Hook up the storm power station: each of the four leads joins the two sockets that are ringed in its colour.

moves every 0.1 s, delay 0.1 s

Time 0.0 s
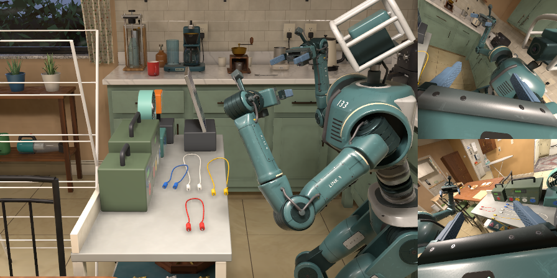C518 R571567690426520436438515577110e626630724 L547577583550513586583463458110e553632508

hold
R500498500 L500498500
R500494500e500494500 L500494500e500494500
R500487500e500487499 L500488500e501487500
R500481500e500482499 L500482500e501481500
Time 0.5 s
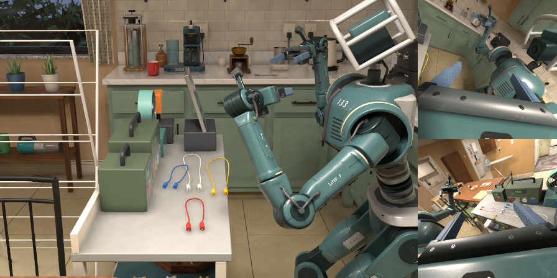C518 R571565690426520436438515577110e626629724 L547575583550513586583463458110e553630508

R500477500e500477501 L500477500e499477500
R500473500e501473503 L500472500e497474501
R500475500e500475502 L500475500e498476500
R500479500e500479500 L500479500e500479500
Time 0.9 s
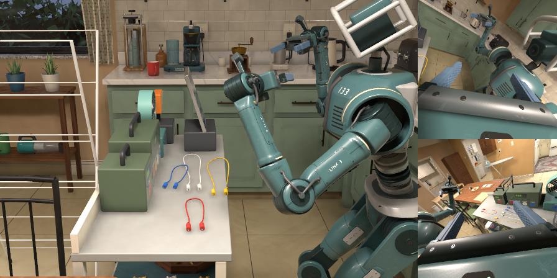C518 R571554690426520436438515577110e626619725 L547564583550514586583463458110e552621508

R500480500e500481499 L500480500e501480500
R500478500e500478500 L500478500e500478500
R500479500e500479500 L500478500e500479500
R500479500e500480500 L500479500e500479500
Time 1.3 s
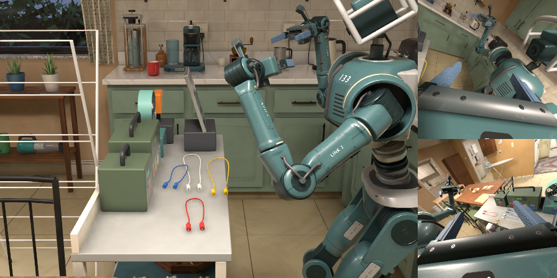C518 R571545690426520436438515577110e626609725 L547555583550514586583463458110e552611508

R500479500e500479500 L500479500e500479500
R500480500e500480500 L500480500e501480500
R500480500e500480500 L500480500e500480500
R500481500e500481500 L500481500e501481500
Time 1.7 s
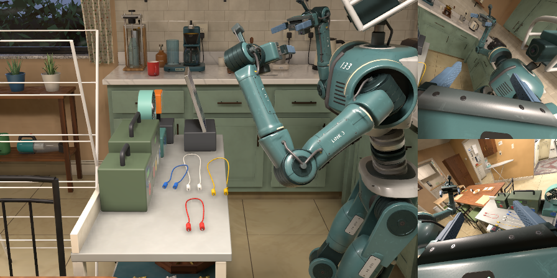C518 R571536690426520436438515577110e626600725 L547546583550513586583463458110e552602508

R500481500e500481499 L500481500e501481500
R500483500e499483498 L500483500e502482499
R500488500e499488497 L500488500e503486499
R500494500 L500495500
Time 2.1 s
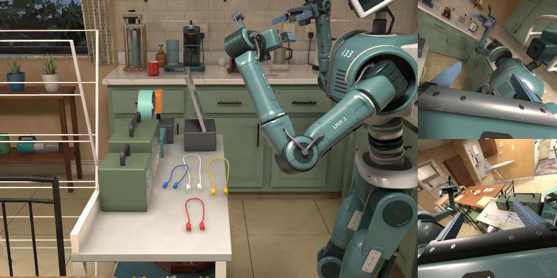C518 R571528690426520436438515577110e626591724 L547538583550513586583463458110e553592508

hold
hold
hold
hold
L500499500
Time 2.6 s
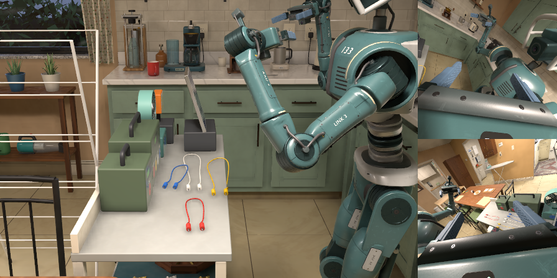C518 R571527690426520436438515577110e626591724 L547537583550513586583463458110e553592508

R500500500 B500499500
B500497501
B500495503
B501493504
B501491504
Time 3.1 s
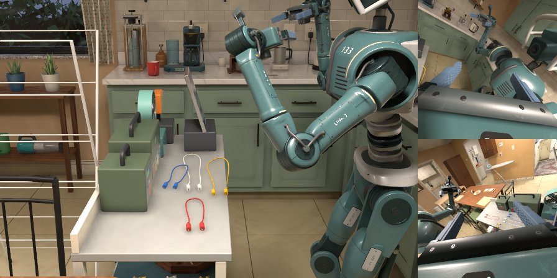C518 R571528692426520436438515577110e625591726 L548537584549513586583463458110e554592509

B501489505
B501486506
B501484508
B501482509
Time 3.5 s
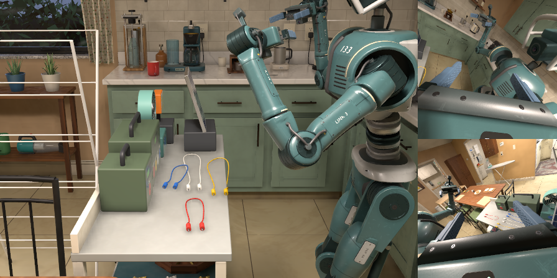C518 R570528696427520434436515575110e623591731 L548537588548513587584463460110e556592513

B501481509
B502479510
B502477511
B502474512
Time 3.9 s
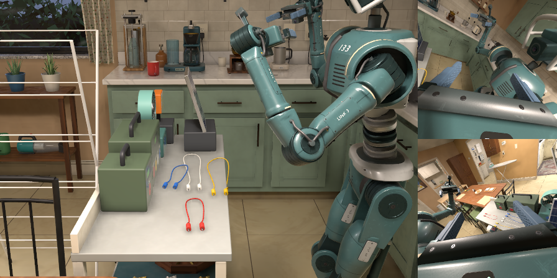C518 R567527703429520432434515573110e620591740 L549537595545513588585463463110e559592520

B502473513
B503472513
B503470514
B502468515
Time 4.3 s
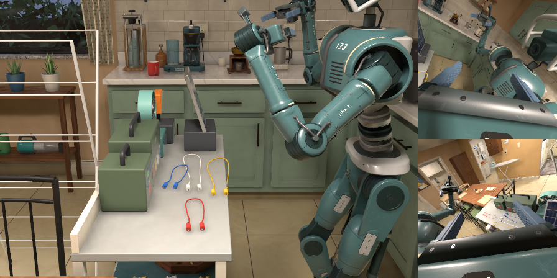C518 R563527713432520429431515571110e615591752 L550537604541513590586463466110e563592530

B502467516
B503466516
B503465516
B503464517
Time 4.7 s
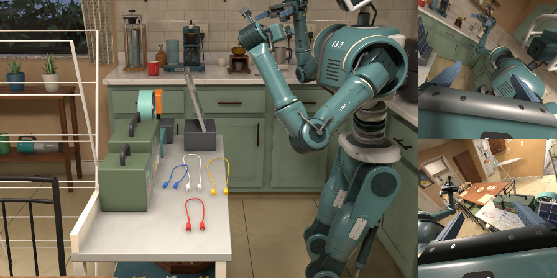C518 R559527724436520426428515567110e608591766 L551537614537513592588463470110e567592541

B503463518
B504462518
B504461518
B503461519
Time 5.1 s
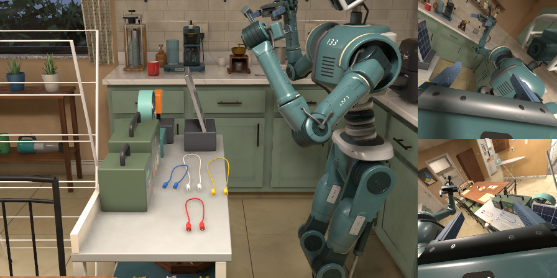C518 R553527737440520423424515563110e600591781 L551537627532513594589463475110e571592554

B503461519
B503460519
B504459519
B504459519
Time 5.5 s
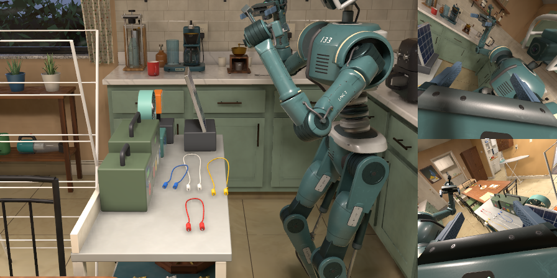C518 R546527749444520419420515559110e590591796 L550537639526513596591463480110e575592568

B504460519
B503460519
B503460519
B503461519
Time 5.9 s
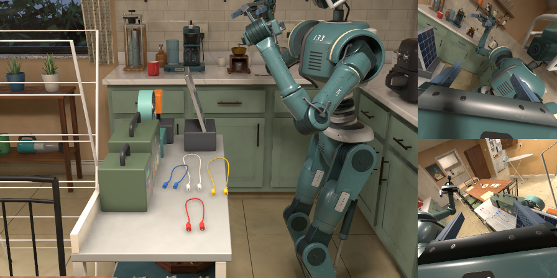C518 R538527762449520416417515554110e580591811 L549537652521513597592463486110e577592583

B504461519
B504462518
B503462518
B503463517
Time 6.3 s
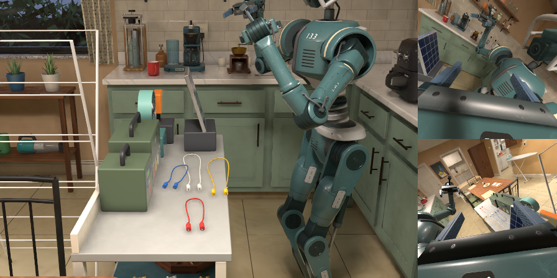C518 R530528773454520414414515549110e568591824 L546537664515513598592463491110e579592596

B503464517
B503465516
B503466516
B503468516
